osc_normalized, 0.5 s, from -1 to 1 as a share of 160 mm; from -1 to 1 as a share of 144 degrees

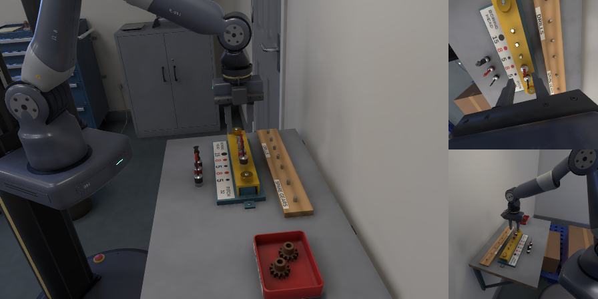R 511 177 142, 0 0 -100, 87 50 0, 37. Base. Camera 815 -479 502, -41 76 -50, 90 44 -7

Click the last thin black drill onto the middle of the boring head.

[-0.391, -0.343, -0.148, 0.000, 0.000, 0.000, 0.32, 0.000, 0.000, 0.000]
